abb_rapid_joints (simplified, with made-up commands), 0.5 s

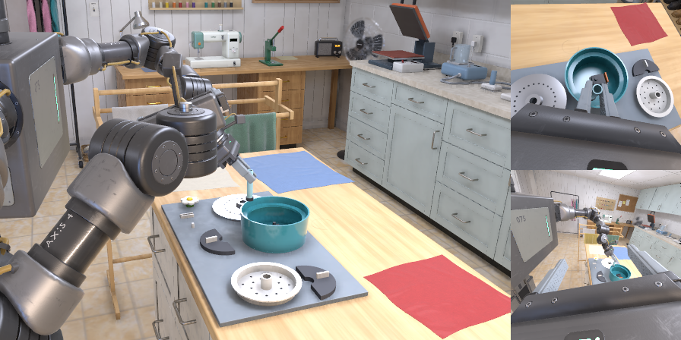R joints 36 64 -4 128 -42 45 -110, 378 -221 500, -4 100 -7, 93 6 36, 110. L joints 92 52 -114 122 -36 -43 -52, 568 267 186, 67 -17 -72, -23 -97 1, 15. Torso joints 860. Base. Camera 372 -1037 713, 15 92 -36, 99 -15 2
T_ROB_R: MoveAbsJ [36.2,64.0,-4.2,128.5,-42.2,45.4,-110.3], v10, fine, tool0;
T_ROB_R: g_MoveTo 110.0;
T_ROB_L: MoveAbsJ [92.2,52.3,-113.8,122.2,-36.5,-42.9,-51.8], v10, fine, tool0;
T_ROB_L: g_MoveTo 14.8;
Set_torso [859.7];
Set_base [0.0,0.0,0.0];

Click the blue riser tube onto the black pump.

T_ROB_R: MoveAbsJ [36.3,63.9,-4.3,128.6,-42.3,45.3,-110.2], v10, fine, tool0;
T_ROB_L: MoveAbsJ [88.5,38.3,-112.6,106.9,-43.0,-46.0,-36.6], v200, fine, tool0;
T_ROB_L: g_MoveTo 7.2;
Set_base [-0.1,0.0,0.0];
